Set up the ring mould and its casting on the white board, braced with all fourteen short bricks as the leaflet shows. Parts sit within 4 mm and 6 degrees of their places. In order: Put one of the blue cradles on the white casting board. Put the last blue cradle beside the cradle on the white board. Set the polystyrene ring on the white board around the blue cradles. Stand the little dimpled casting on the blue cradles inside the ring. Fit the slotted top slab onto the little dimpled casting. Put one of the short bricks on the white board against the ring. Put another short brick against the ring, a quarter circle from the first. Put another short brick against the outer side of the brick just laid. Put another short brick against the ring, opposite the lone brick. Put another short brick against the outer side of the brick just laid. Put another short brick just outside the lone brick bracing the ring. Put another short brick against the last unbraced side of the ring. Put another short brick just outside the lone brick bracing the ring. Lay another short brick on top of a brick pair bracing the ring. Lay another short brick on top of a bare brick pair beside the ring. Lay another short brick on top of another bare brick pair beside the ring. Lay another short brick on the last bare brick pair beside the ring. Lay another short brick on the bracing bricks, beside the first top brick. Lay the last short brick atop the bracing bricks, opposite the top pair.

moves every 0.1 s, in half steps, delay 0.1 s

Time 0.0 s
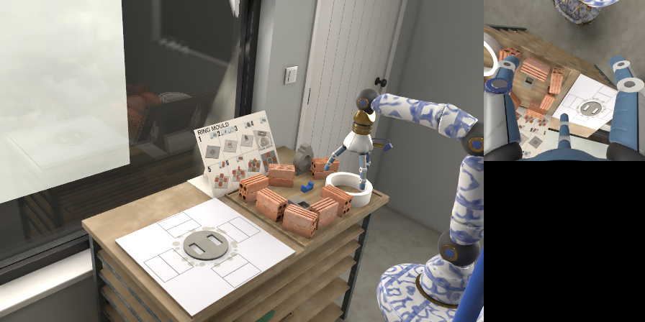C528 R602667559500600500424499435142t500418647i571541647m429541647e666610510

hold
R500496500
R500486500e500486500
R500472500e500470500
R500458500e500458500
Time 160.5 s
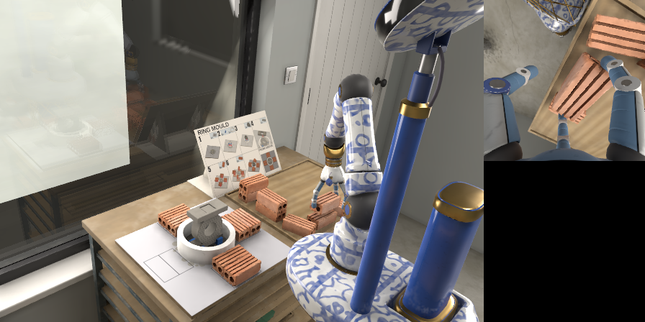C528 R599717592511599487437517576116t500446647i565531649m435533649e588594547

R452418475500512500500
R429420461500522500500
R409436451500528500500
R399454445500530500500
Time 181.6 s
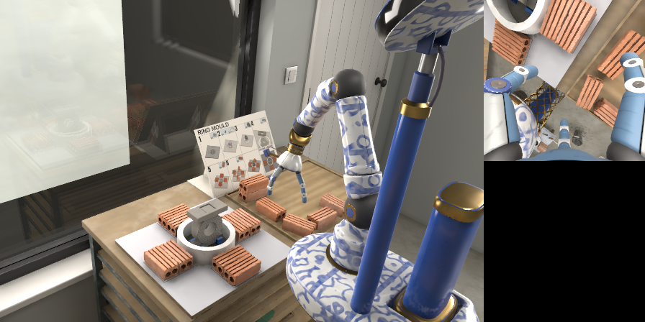C528 R549701580474594477568534565142t500446647i581546641m419546641e579588534

R606514569500500498500
R606516569
R606516570500502500500
R608516568
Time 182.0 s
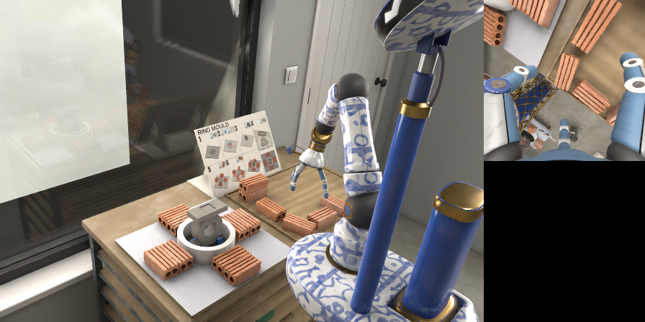C528 R571704595475594476568535565142t500446647i581546641m419546641e584593545

R608516568
R604524569
R599534566
R587554556
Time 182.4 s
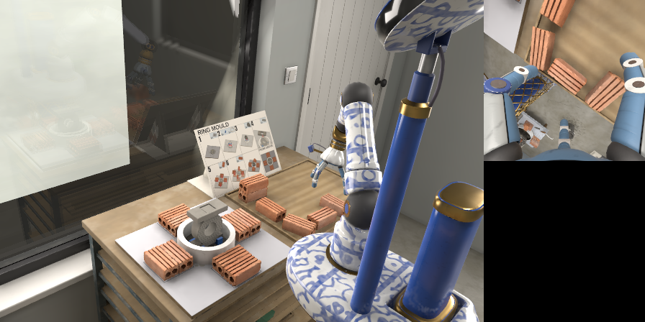C528 R594708610474594476568535564142t500446647i581546641m419546641e593603557

R568570543
R538568527
R515552511
R502528502
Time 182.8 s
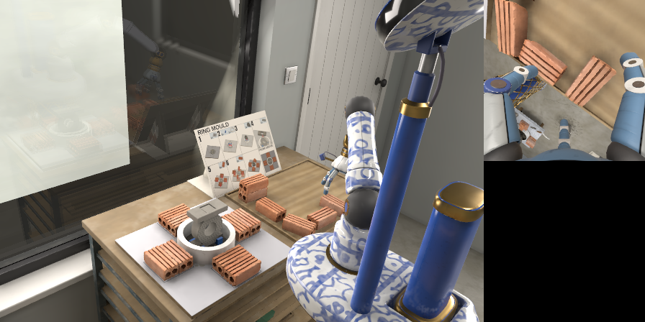C528 R606721618474594476568535564142t500446647i581546641m419546641e600617568

R500510500
R500502500500500500500
hold
hold
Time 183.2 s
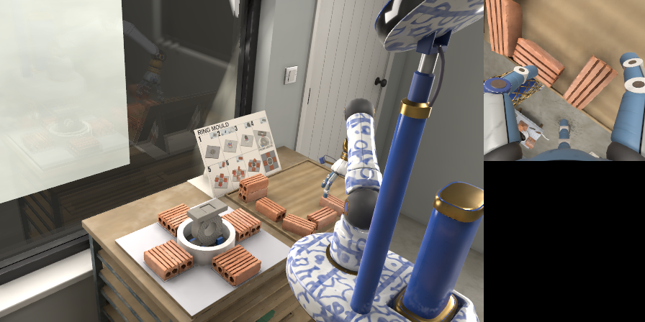C528 R606724618474594476568535565142t500446647i581546641m419546641e601619569

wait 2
R498522502
R497544507502498500500
R497548507
R498538502
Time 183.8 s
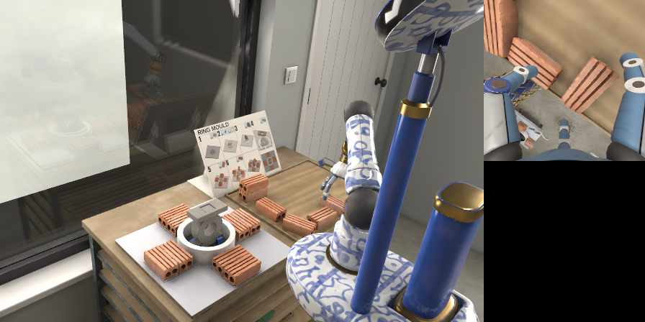C528 R606728618475594477568534565142t500446647i581546641m419546641e601622570

R500522498
hold
R500500500
hold
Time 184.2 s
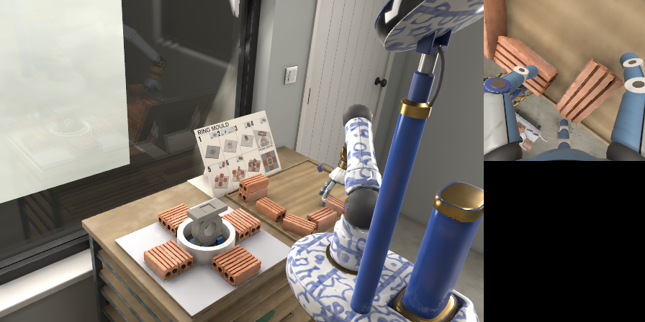C528 R606734619475594477568534565142t500446647i581546641m419546641e601625572

Ri494497504m505498503
Ri489494505m508496504
Ri482489508m518490508
Ri481489507m519489508
Ri481489505m519489506
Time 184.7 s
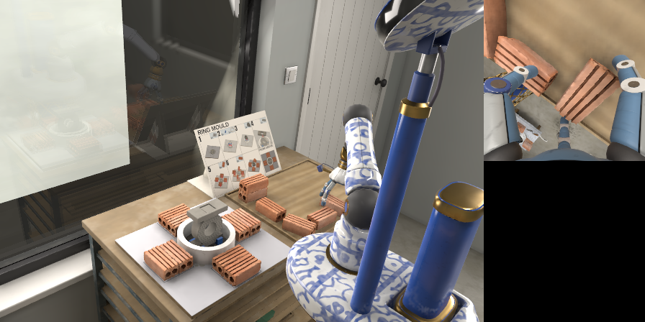C528 R606734619475594477568534565135t500446647i573542645m424544644e601625572

Ri481489504m519489505
Ri480491504m520491504
Ri481495503m519494504
Ri481498503m519497504
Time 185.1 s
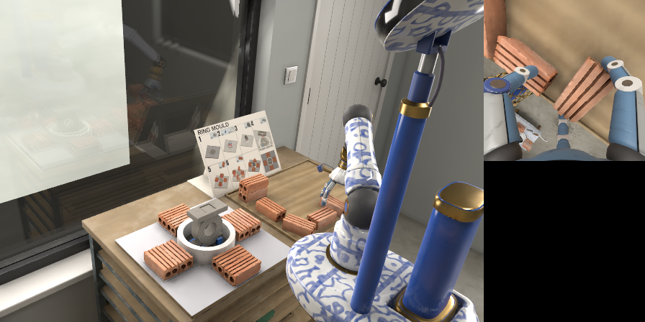C528 R606734619475594477568534565116t500446647i564532649m434533649e601625572

hold
hold
R500484500
R500470500
R500460500
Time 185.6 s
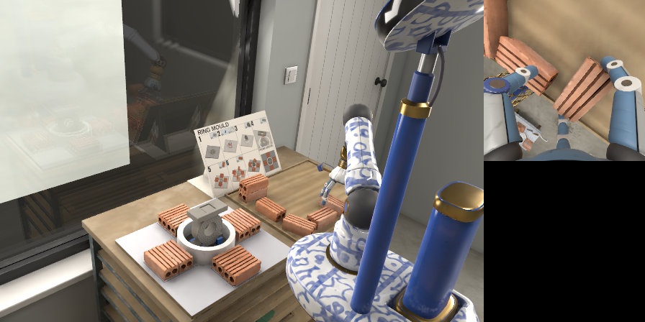C528 R606732619475594477568534565117t500446647i564532649m434534649e601625572

R500460500
R500474500
R500488500
hold
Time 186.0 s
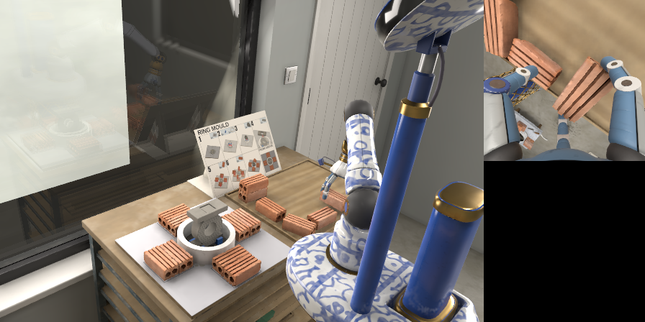C528 R605726619475594477568534565117t500446647i564532649m434534649e601621570

hold
R487472495500496500500
R466448484500490500500
R431450469500470498500
R403470454500452498500
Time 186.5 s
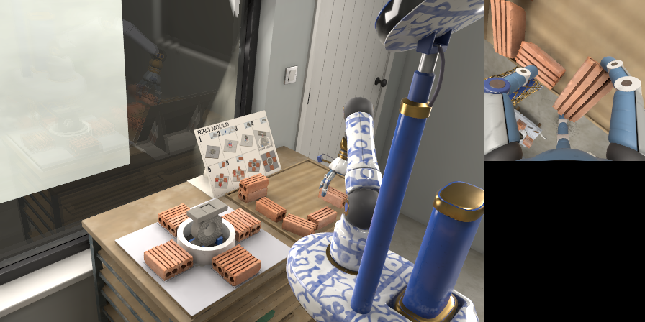C528 R602721617475594476565534567117t500446647i564532649m434534649e599617568

R386484450500442500500
R385488448500438500500
R383488446498438500500
R383488448498438498500
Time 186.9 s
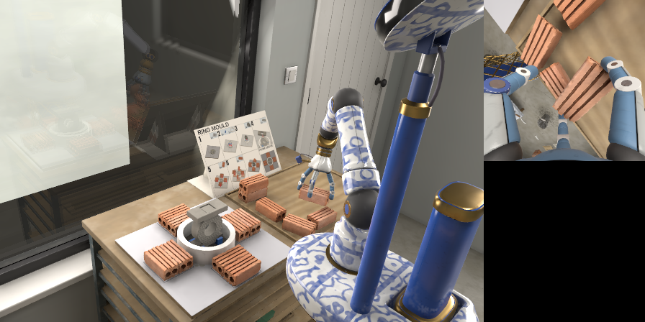C528 R581717607486594469535534587117t500446647i564532649m434534649e586609561

R382488450500436498500
R382488450500436500500
R382488452500438500500
R383488454500438500500
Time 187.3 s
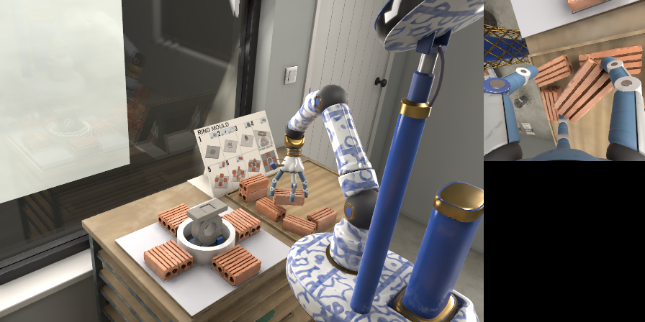C528 R560715597501594466498534594117t500446647i564532649m434534649e572606555

R381488457500438500500
R381488457498438500500
R386492460500444500500
R397500464500454502500
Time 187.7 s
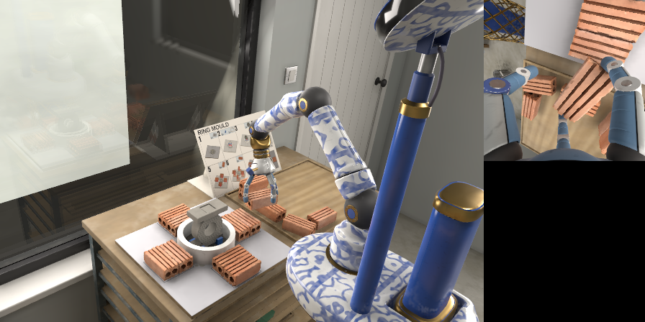C528 R532713586518594470452535580117t500446647i564533649m434534649e559607550

R427514474500472502500
R460524486
R487518496
R498506500
